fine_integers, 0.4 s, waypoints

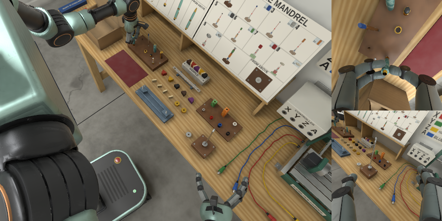R 408 -351 194, 75 55 -36, 66 -65 39, 126, tips 0 -75 146, 12 74 147, -12 74 147. L 505 425 67, 3 7 -100, -79 -60 -7, 5, tips 0 12 130, 12 -10 131, -12 -9 130. Base. Camera 170 -336 927, 27 35 -90, 84 -54 4
40817,-35087,19426,-21624,-12606,-17020,12610,0,-7488,14559,1152,7363,14674,-1151,7363,14674,50541,42497,6707,-27422,13568,44,472,0,1225,12955,1152,-1049,13121,-1151,-866,13021,0,0,0

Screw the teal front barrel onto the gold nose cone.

40833,-35084,19422,-21621,-12611,-17034,12610,0,-7487,14560,1152,7360,14675,-1151,7360,14675,50649,42365,6253,-29566,7500,153,200,0,1077,12854,1152,-711,12936,-1152,-863,13034,-17,21,0
